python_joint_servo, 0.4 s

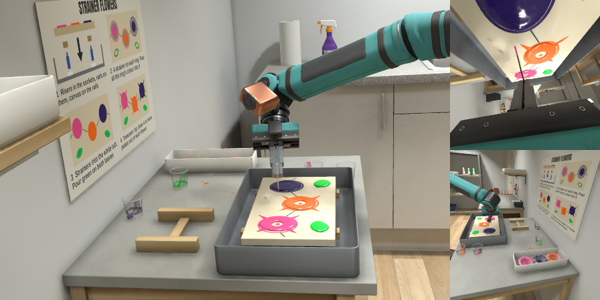R joints 31 0 111 39 96 -127, 554 -135 128, 0 73 -68, -100 0 0, 2. Camera 543 1062 550, 10 -95 -29, -99 -8 -8
arm.servo_j([0.545, 0.000, 1.933, 0.682, 1.682, -2.209])
arm.gripper.move(0.002)

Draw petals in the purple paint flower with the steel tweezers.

arm.servo_j([0.615, 0.024, 1.906, 0.651, 1.725, -2.259])
arm.gripper.move(0.004)
